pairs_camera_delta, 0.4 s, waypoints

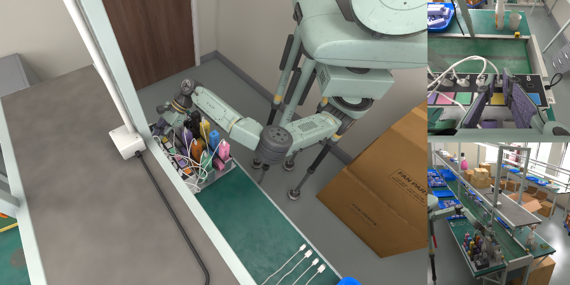R -227 -20 896, -60 73 32, -59 -67 44, 15. Base. Camera 928, 0 -57 -82

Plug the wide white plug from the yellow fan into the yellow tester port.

position x=-1 y=+2 z=+1 grip=+15 | base forward=+0 left=+0 turn_left=+0.0
